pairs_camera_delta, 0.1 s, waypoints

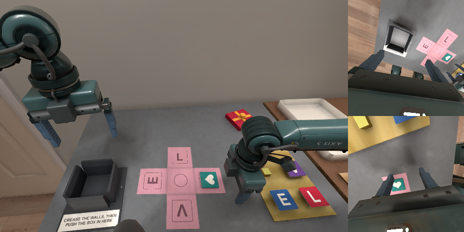R 173 198 466, 0 77 64, 3 64 -77, 68. L -196 44 365, 0 76 65, 97 -16 18, 110. Base. Camera 1303, 0 -76 -65

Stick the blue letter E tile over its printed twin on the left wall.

R: position x=+98 y=+3 z=-21 rotation rx=-0.3 ry=+1.4 rz=+0.6 | L: position x=+0 y=+0 z=+0 | base forward=+0 left=+0 turn_left=+0.0
